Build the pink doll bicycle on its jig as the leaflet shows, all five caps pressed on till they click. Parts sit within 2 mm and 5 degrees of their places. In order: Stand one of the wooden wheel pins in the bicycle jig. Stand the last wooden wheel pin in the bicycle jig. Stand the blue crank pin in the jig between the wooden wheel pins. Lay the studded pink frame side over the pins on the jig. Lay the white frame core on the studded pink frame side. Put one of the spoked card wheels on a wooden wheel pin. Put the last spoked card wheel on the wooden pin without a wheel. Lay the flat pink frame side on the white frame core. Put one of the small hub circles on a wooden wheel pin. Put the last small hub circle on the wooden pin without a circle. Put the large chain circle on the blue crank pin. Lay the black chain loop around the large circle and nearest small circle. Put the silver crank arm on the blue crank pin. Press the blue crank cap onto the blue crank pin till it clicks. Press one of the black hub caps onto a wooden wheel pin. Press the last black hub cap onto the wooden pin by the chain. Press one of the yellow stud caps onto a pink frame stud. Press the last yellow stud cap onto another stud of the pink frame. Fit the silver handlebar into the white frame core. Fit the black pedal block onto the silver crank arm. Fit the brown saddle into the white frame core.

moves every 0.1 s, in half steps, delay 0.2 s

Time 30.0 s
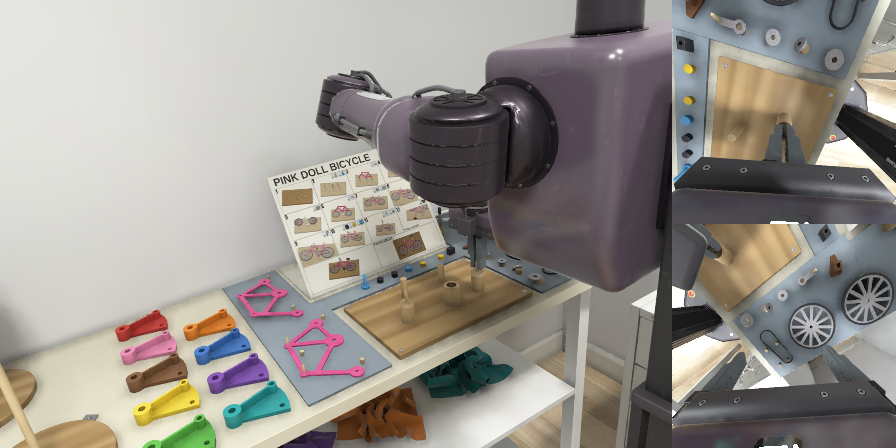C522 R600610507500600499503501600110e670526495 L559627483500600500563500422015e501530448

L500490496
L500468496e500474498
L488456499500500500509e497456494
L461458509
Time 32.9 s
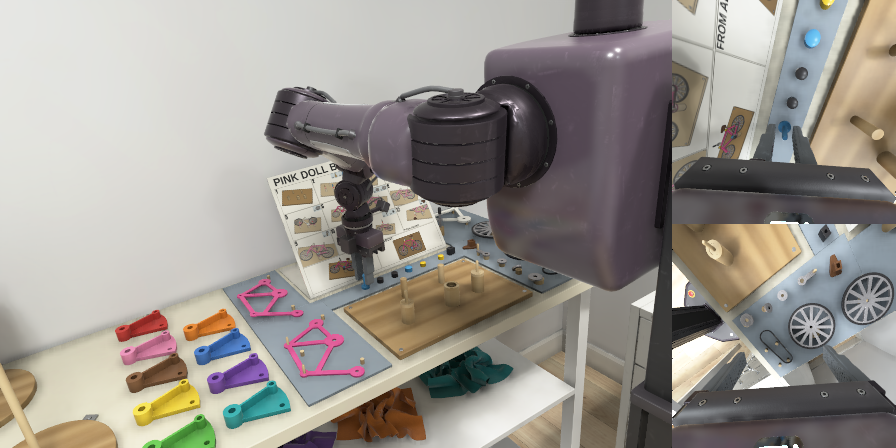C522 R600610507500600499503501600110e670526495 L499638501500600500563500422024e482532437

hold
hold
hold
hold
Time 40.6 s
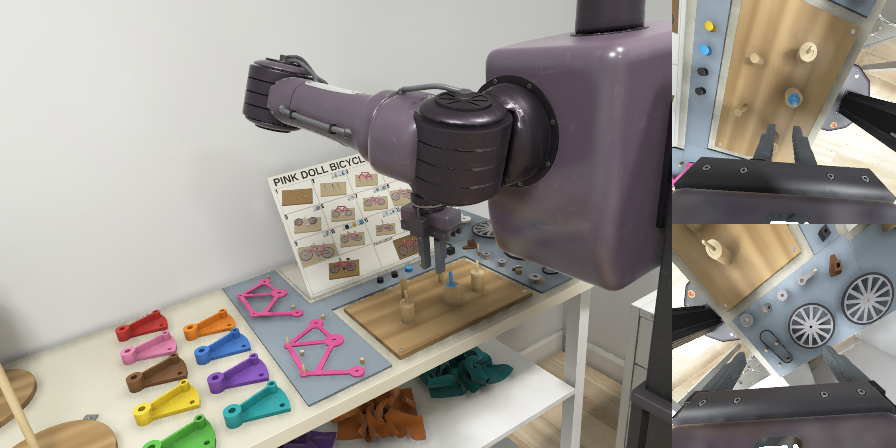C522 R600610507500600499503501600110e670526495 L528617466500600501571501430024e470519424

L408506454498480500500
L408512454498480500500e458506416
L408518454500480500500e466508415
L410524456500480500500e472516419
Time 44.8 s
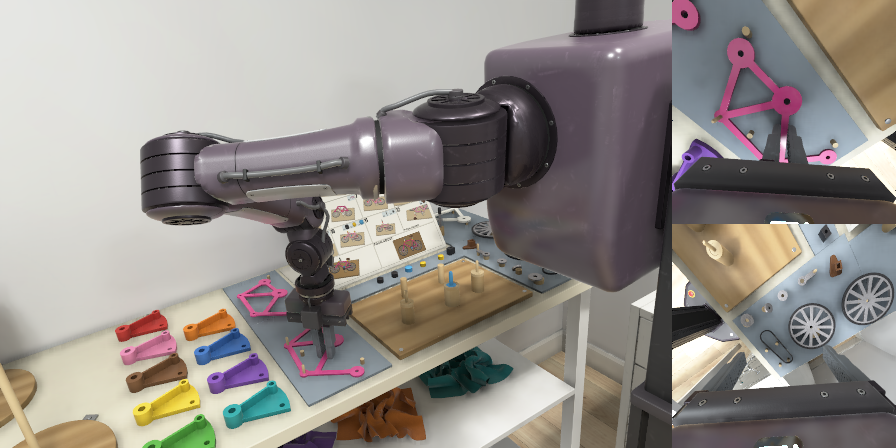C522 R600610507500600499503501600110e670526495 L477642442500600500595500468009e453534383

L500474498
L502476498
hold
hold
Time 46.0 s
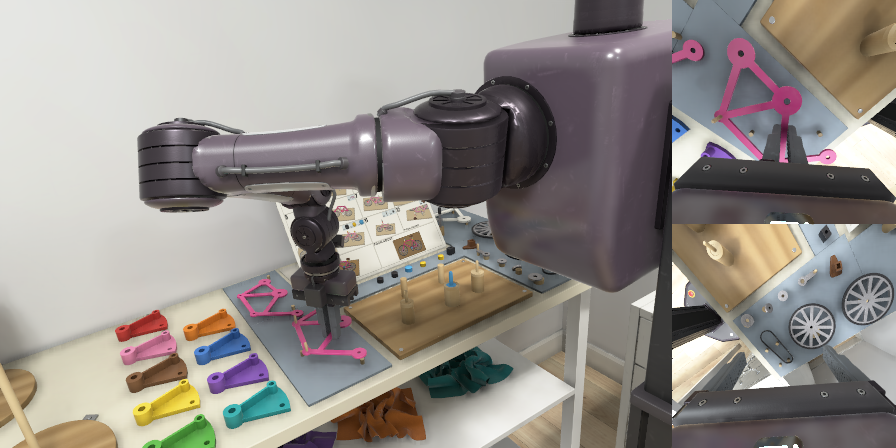C522 R600610507500600500503500600110e670526495 L484630446500600500586500448009e453528389

L578456545500564500500
L582464547500564498500e531472581
L584472549500564498500e540474584
L584480551500564500500e548482587
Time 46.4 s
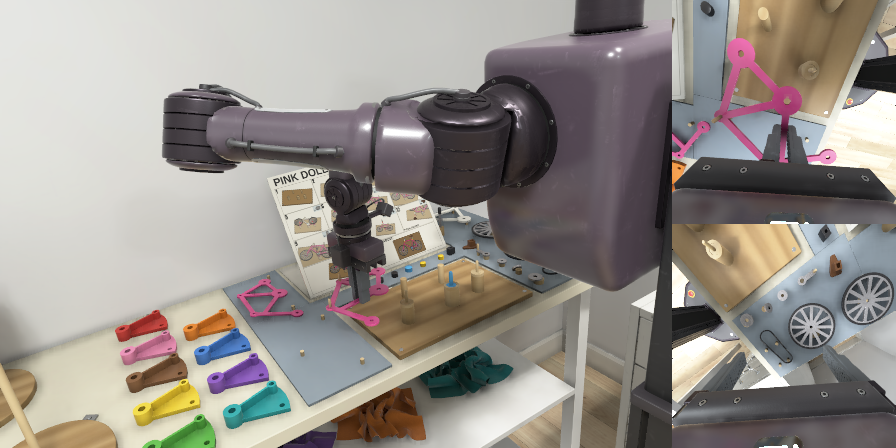C522 R600610507500600499503501600110e670526495 L501619456500600500551500414009e459522406

L584490551502564500500e556490586
L584502551502564500500e562492581
L578510545502558500500
L563514537502546500500
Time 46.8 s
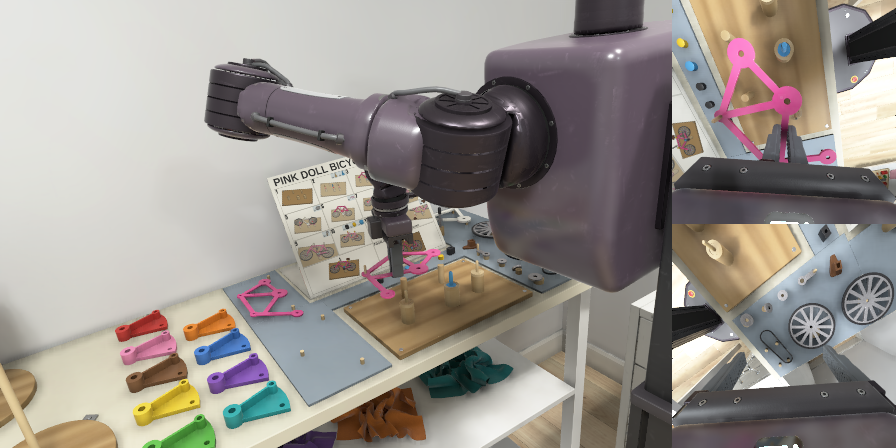C522 R600610507500600500503500600110e670526495 L520616468500600500504500400009e471518425

L541514523500530498500
L517514508500514498500
L502510498
L498506496
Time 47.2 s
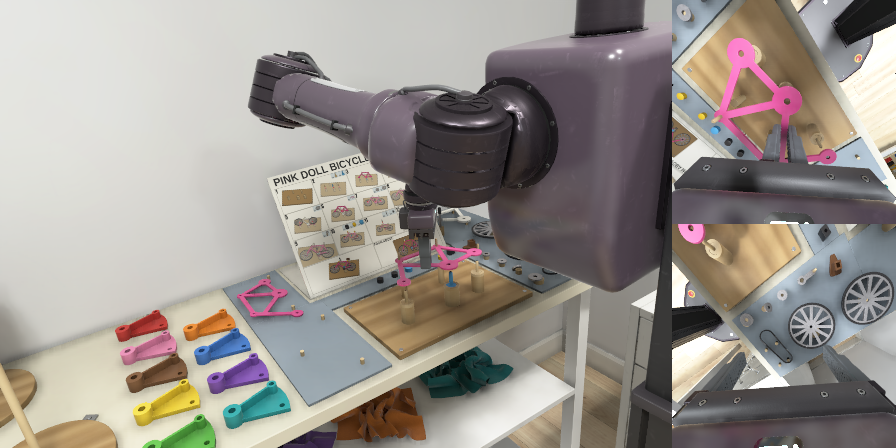C522 R600610507500600499503501600110e670526495 L532619476500600499473499404009e479520433

L500504498
hold
L500498498
hold
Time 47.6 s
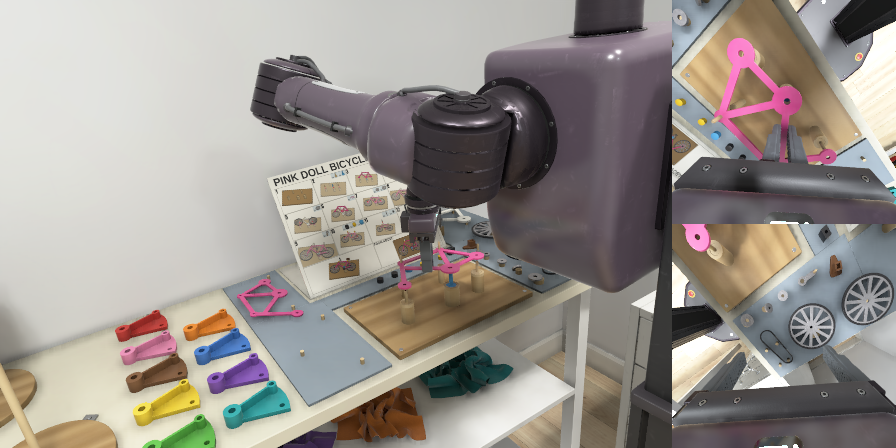C522 R600610507500600500503500600110e670526495 L532621476500600500473500404009e479521433

hold
hold
hold
L498498496
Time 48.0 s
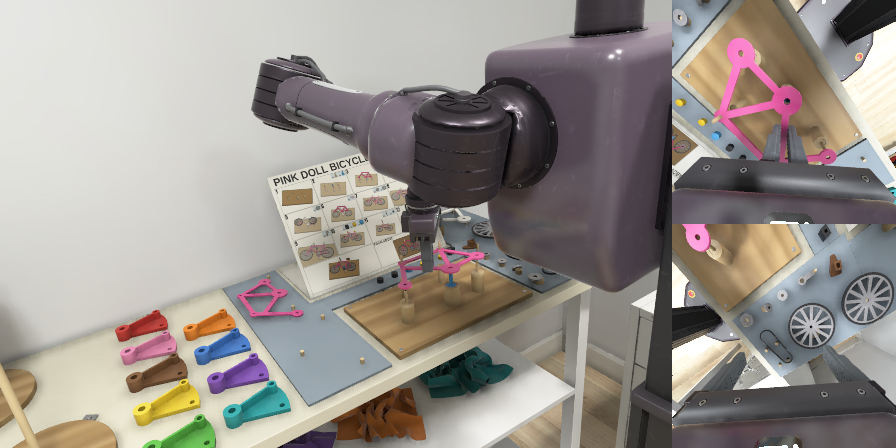C522 R600610507500600499503501600110e670526495 L532621476500600500473500404009e479520433

hold
hold
L500500496
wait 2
L500500496
L502502496
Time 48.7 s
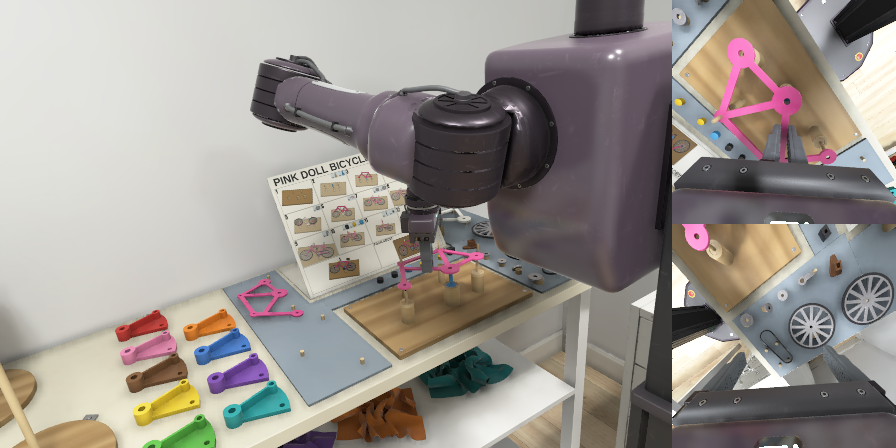C522 R600610507500600499503501600110e670526495 L531621475500600500473500404009e479520433

L502506496
L500510496
L500510496
L500510496
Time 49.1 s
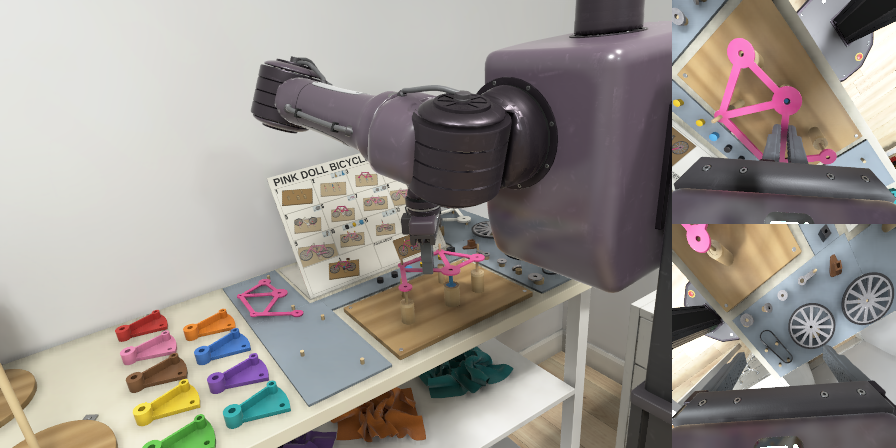C522 R600610507500600499503501600110e670526495 L532622475500600500473500404009e479521433

hold
L500502498
hold
hold
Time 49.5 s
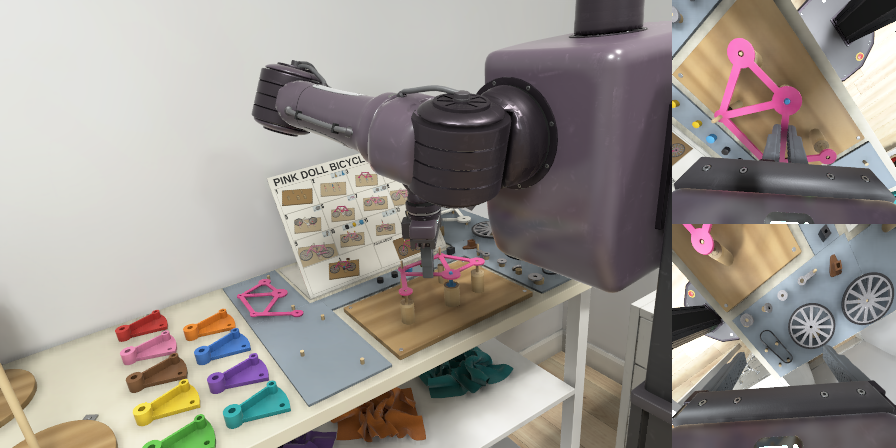C522 R600610507500600499503501600110e670526495 L532624475500600500473500404009e479522434

hold
L500502496
L500506496
L498510498
L498510498
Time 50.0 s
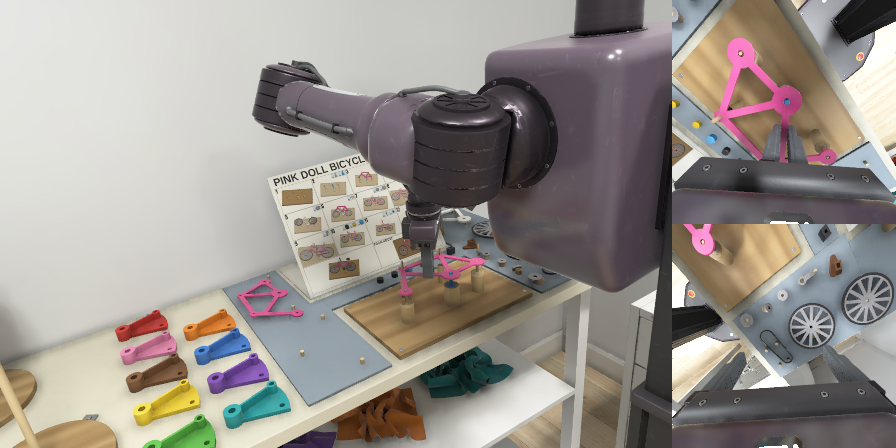C522 R600610507500600499503501600110e670526495 L532625475500600500473500404009e479523434

L500510498
L500510498
L500510496
L500510496
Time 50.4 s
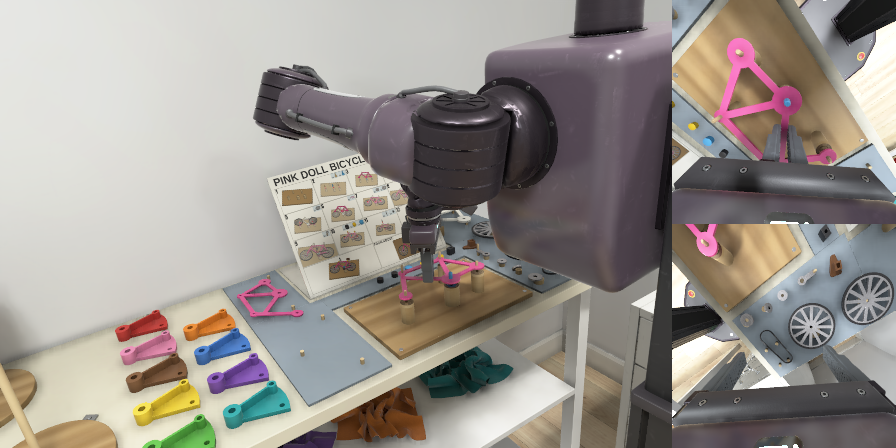C522 R600610507500600499503501600110e670526495 L532627475500600500473500404009e480524434

L500508498
L500504498
hold
hold
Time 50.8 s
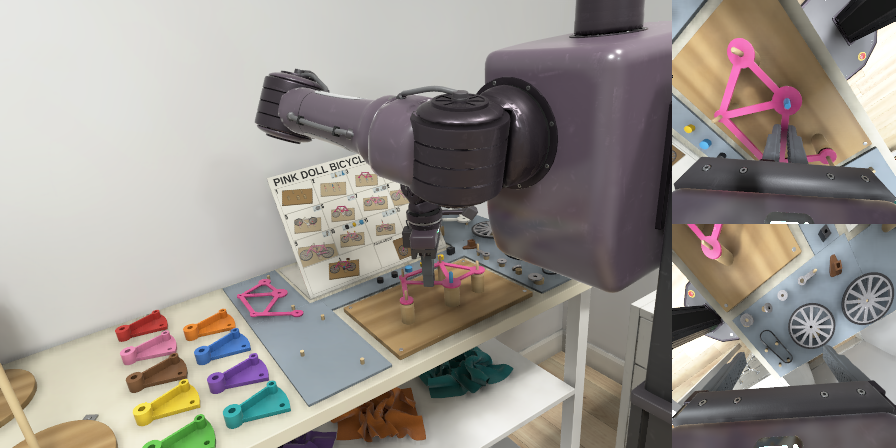C522 R600610507500600499503501600110e670526495 L532629475500600500473500404009e480526435

L500500496502500500510
hold
hold
hold
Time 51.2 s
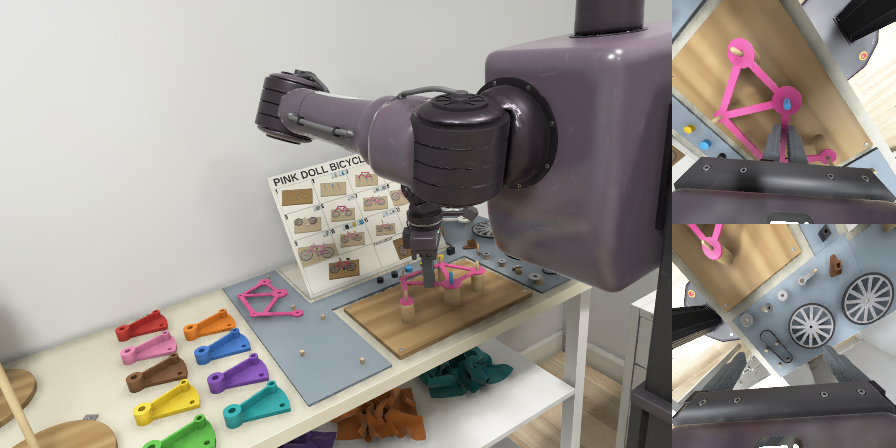C522 R600610507500600499503501600110e670526495 L532629475500600500473501404009e479526435

hold
hold
R495502509500500500460 L500494498
R483510530500502502460 L500484498
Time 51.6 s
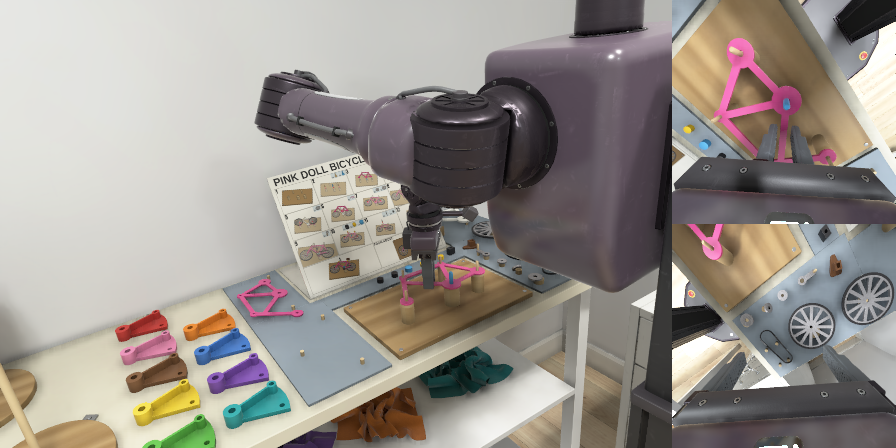C522 R600610507500600499503501600110e670526495 L532630475500600500473500404019e479526435

R468518556501506506460 L484472502500492500505
R456524575501508508460 L457464507500478500500
R452528586501510510460 L431462512500464500500
R450528590503510510460e447498530 L411470516500454500500e468484463
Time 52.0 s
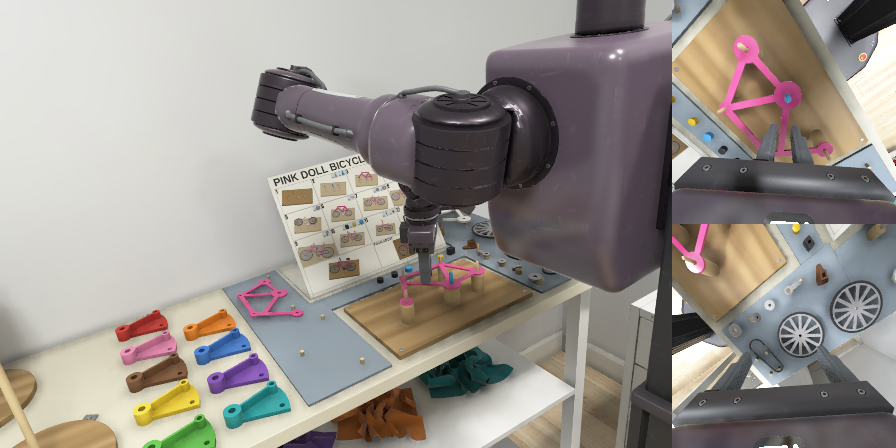C522 R594614519496600499506501600078e664526499 L527624476500600500481500402019e477523432

R452528592503510510460e441500531 L399478518500450500500
R452528592503510512500e437508529 L397482518500448500500
R452530590503510512500e436512525 L397486518500448500500
R452530592505510509500 L398492520500450500500
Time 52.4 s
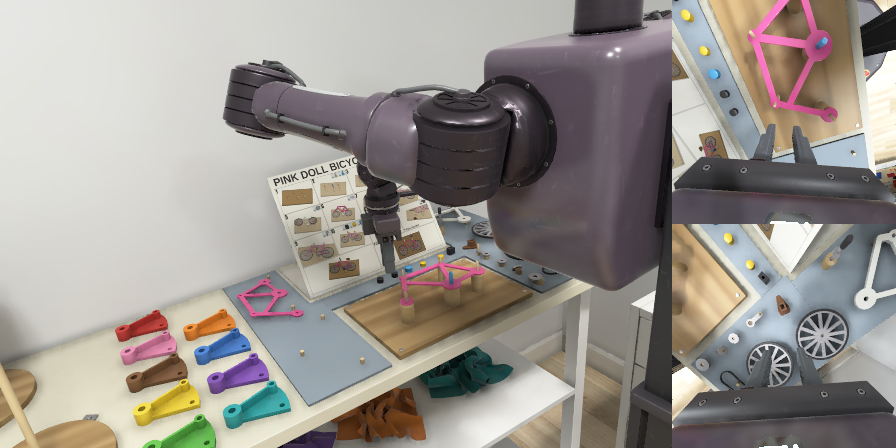C522 R583621540489599501514501599024e652527505 L506619480500600500518500402024e469520423

R450528594505510509500 L395498518500448500500
R450526592503510512500 L396502520500448500500e494508497
R452528590503510510500 L397512518500450500500e498512504
R454526586505510509500 L401516517500450502500
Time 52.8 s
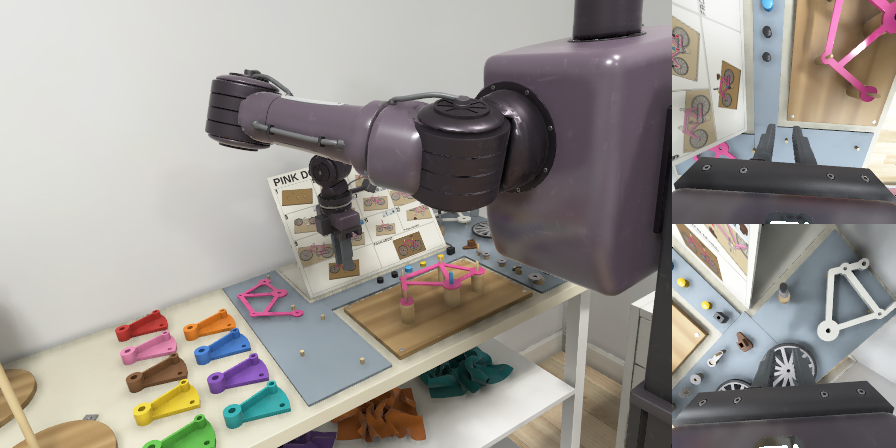C522 R572628561482598503521501598024e636531510 L483618485501600500555499416024e465523418

R460524575505508507500 L403520515500450502500
R471516560503506506500 L402520519500450502500
R480510539503504506500 L403530517500450500500
R490502515 L413540514502452500500
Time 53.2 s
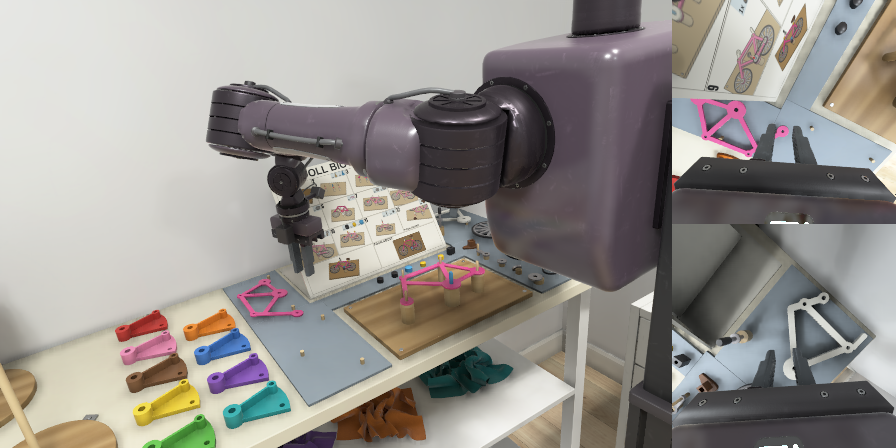C522 R563634578477597506527500596024e616539511 L461623490500600500583500444024e466528420

L431544510502458502500
L460544507500468502500
L484534502500480502500
L498518498
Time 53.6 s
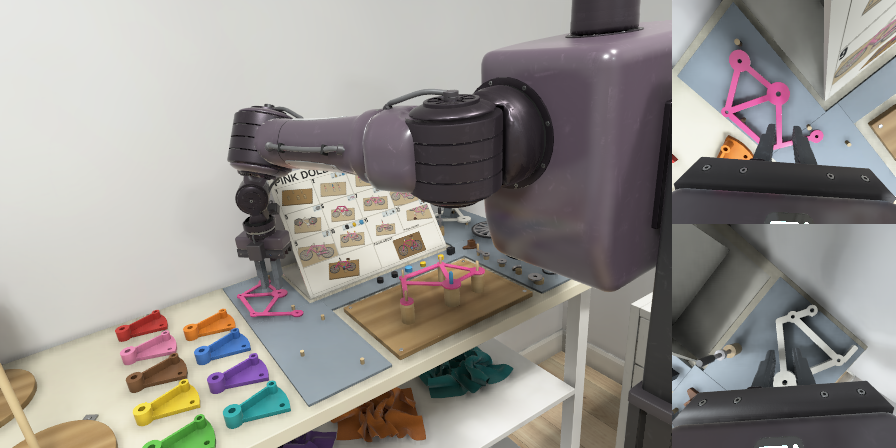C522 R562634580475597507528500596024e613541511 L445633493501600500596499473024e471537427

hold
hold
hold
hold
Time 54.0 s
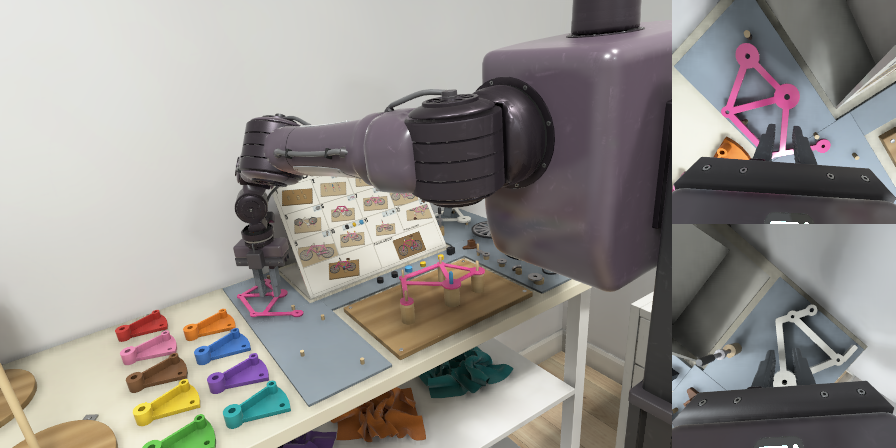C522 R562634580475597507528500596024e613541510 L445635493500600500597500476024e472539428

hold
R503498494 L506498495
R503498492
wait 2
R503508494
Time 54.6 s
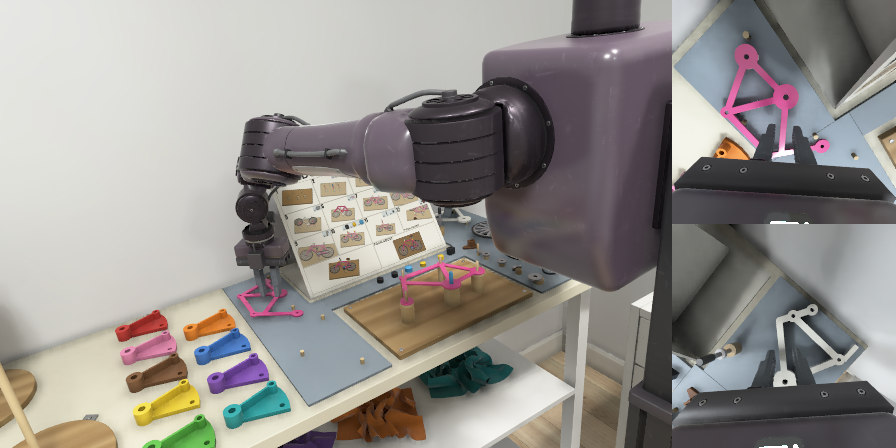C522 R562634580475597507528500596024e614541511 L445635493500600500597500476024e472539428

R503518494500498500500
R501520494
R499514494
R501508494
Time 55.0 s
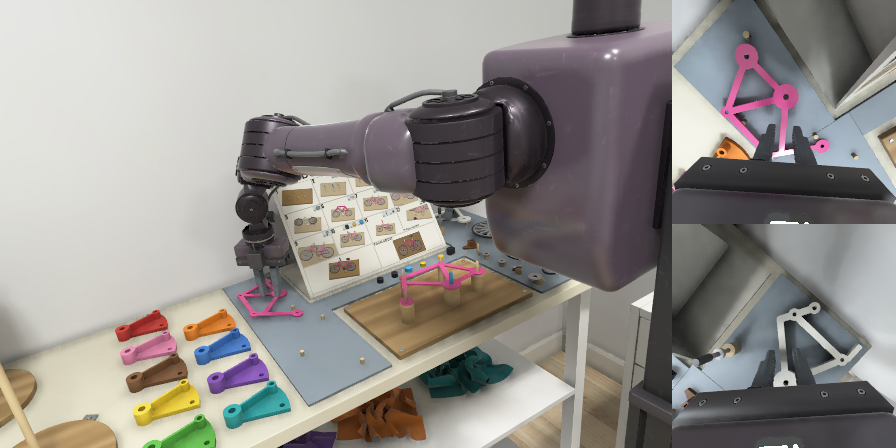C522 R562637580475597507527500596024e612543510 L445635493500600500597500476024e472539428

hold
hold
R503496494500500500476
hold
hold
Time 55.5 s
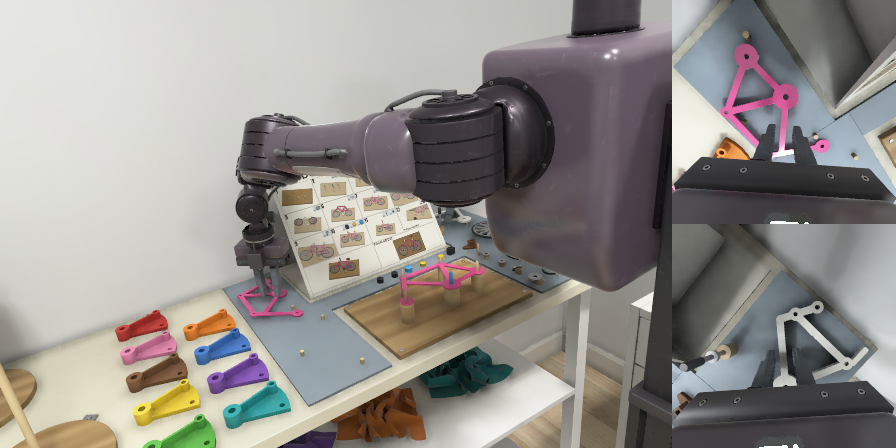C522 R562639580475597507527500596024e612544510 L445635493500600500597500476024e472539428

hold
hold
hold
R502496496
R502488496
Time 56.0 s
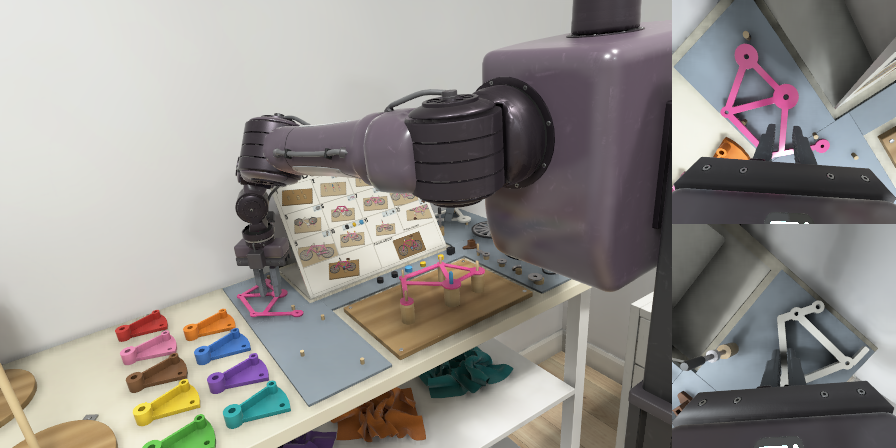C522 R562639580475597507527500596009e612544510 L445635493500600500597500476024e472539428

R501480494
R503474494
R503472494
R501480494
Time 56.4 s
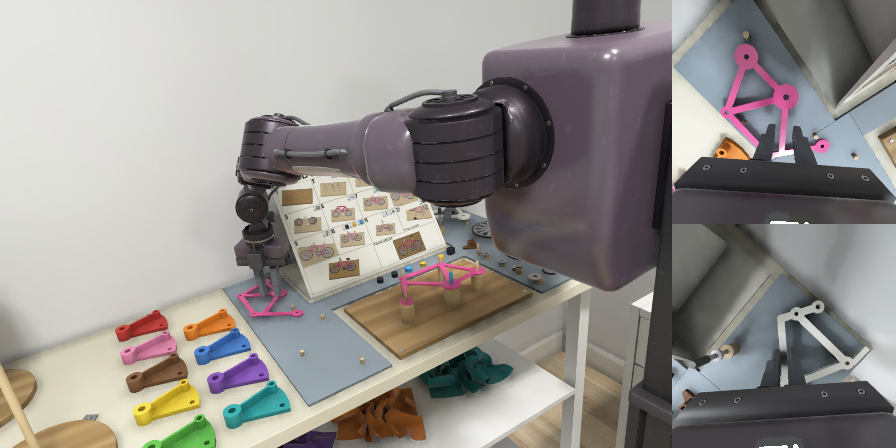C522 R562636580475597507527500596009e613542510 L445635493500600500597500476024e472539428

hold
hold
hold
R515486472
R528472446
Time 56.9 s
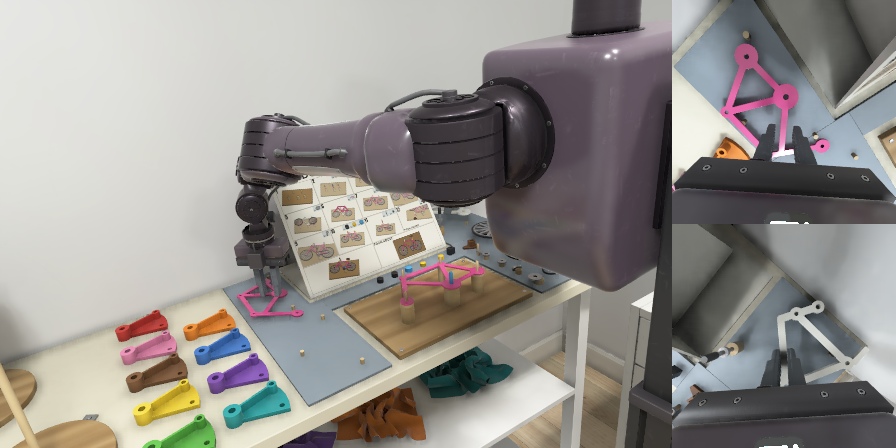C522 R562633580475597507527500596009e614540511 L445635493500600500597500476024e472539428

R540458429e603464500
R543454417e598464491
R538454407
R527458402
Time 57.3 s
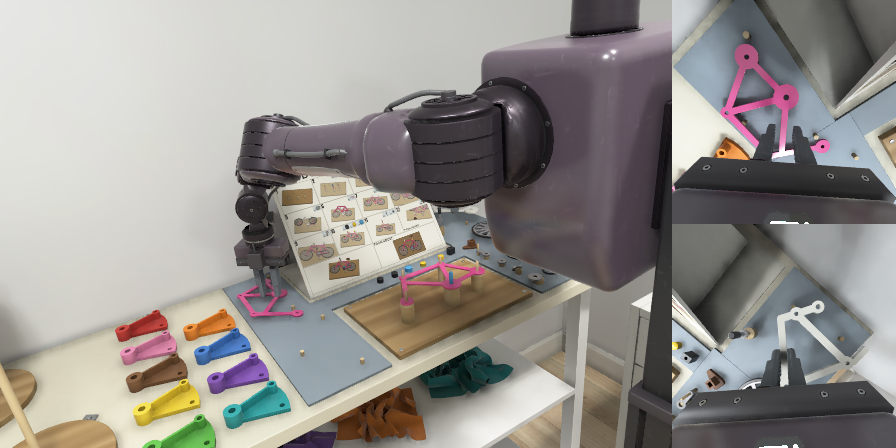C522 R568627568475597508527499596009e638532510 L445635494500600500597500476024e472539428

R514464398
R498470394
R479480392e517492492
R466488395
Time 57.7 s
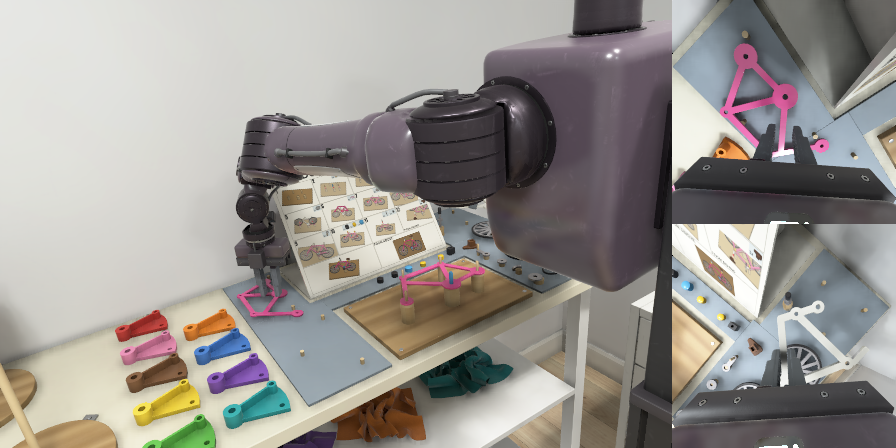C522 R573618547475597508527499596009e654530505 L445635493500600500597500476024e472539428

R452494399
R443500404
R439504406
R437504409500500500500e434498522
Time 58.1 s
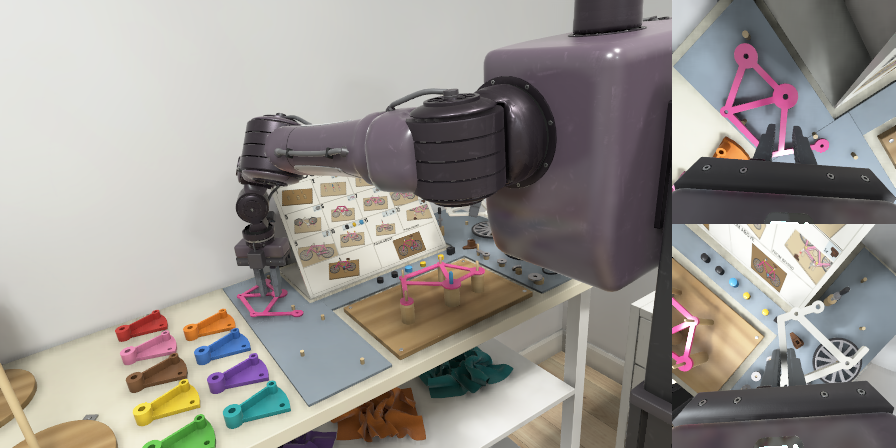C522 R565616525475597507527500596009e651529506 L445635493500600500597500476024e472539428

R437504407e424496521
R439502408e417500518
R439504406e413506514
R439504408e406508509
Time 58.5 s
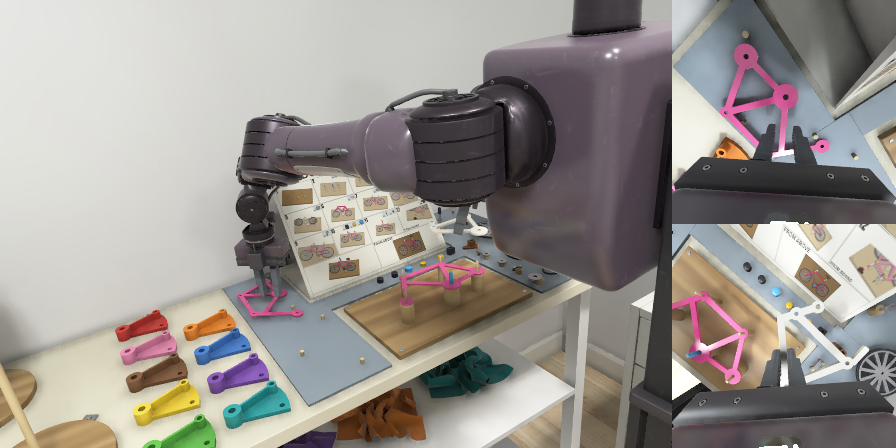C522 R551618504476597507527499596009e636529510 L445635493500600500597500476024e472539428

R439504410e400504502
R442504412e401510495
R451502427e418512491
R466502446e436504489
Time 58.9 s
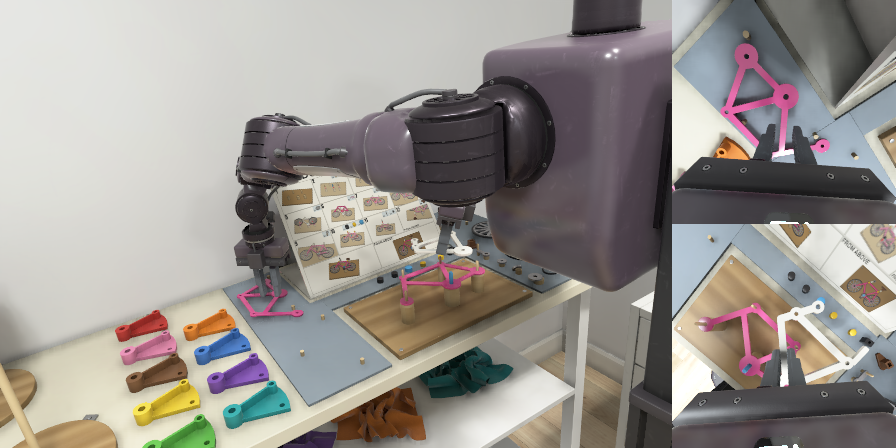C522 R537619485476597507527499596009e615530511 L445635493500600500597500476024e472539428

R484506470e461504492
R497508490e486506498 L504496498500498500500
R502508500e496508500
R504506500e500510502
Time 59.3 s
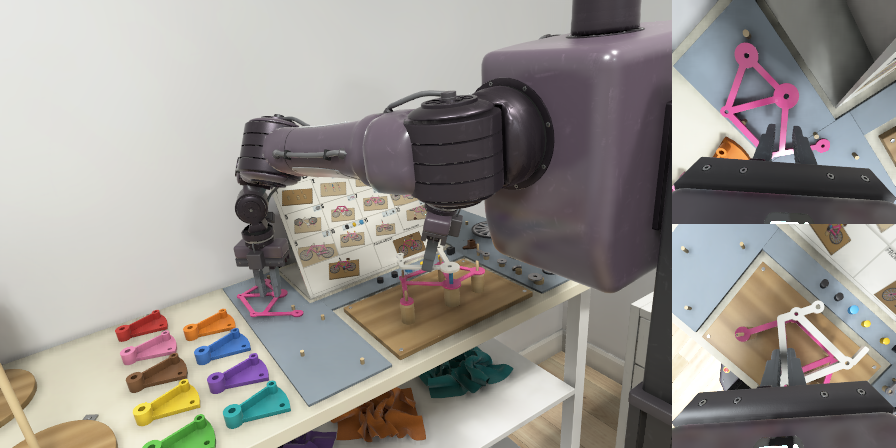C522 R530620475476597508527499596009e606531509 L445635493500600500597500476024e472539428

R502502500500500500500
hold
R502498498
L504498496
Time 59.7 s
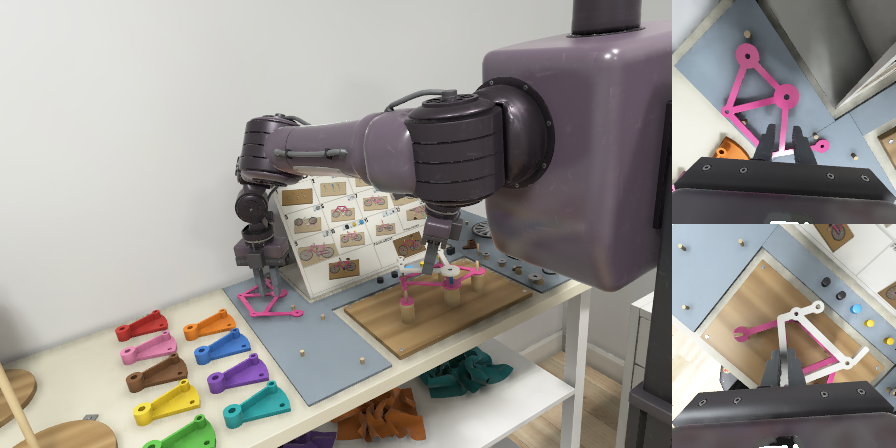C522 R530621475476597507527500596009e606532509 L445635493500600500597500477024e472539428

hold
hold
R502498502
R502498504
hold
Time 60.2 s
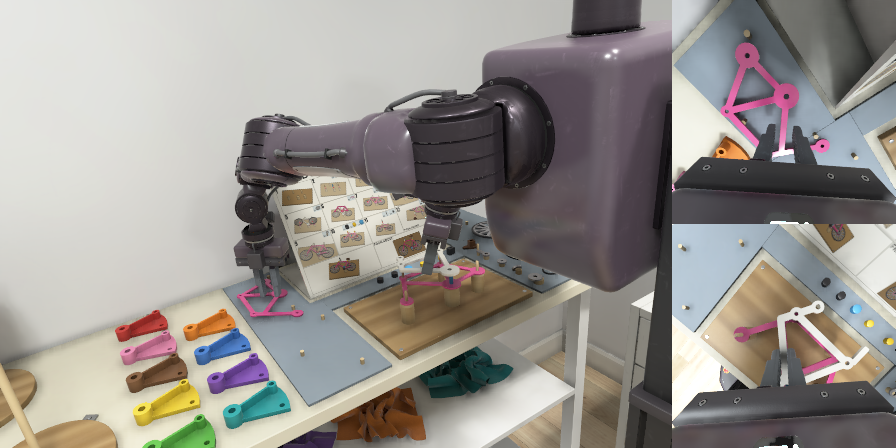C522 R530621475476597507527500596009e606532509 L445635493500600500597500476024e472539428

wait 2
R504500498
R506500497
R506504497
R504508498
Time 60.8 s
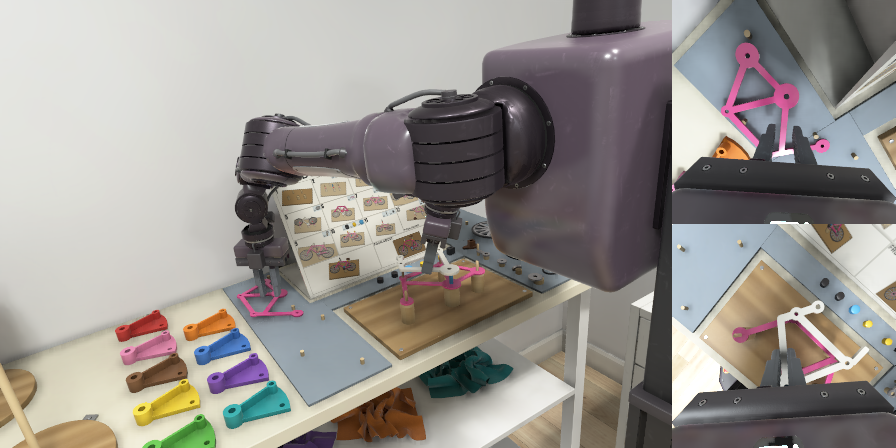C522 R531621475476597507527500596009e606532509 L445635493500600500597500476024e472539428

R502510500
R502510500
R502510498
R504508498
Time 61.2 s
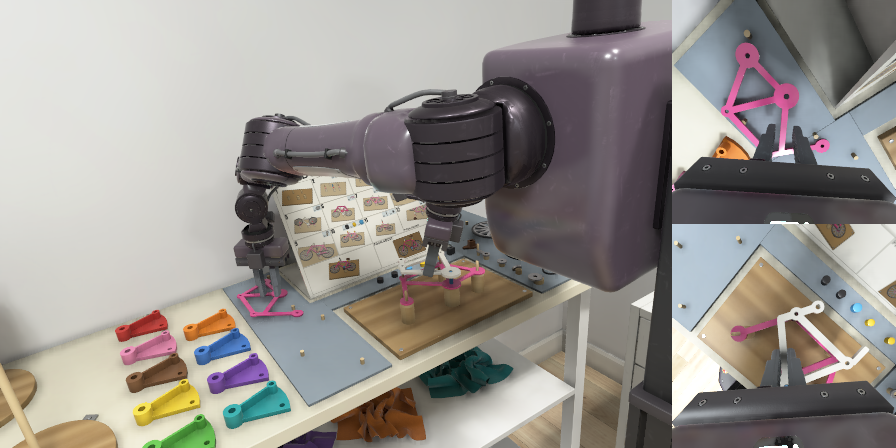C522 R531623475476597507527500596009e606534510 L445635493500600500597500476024e472539428

R504504498
hold
R502500500
hold
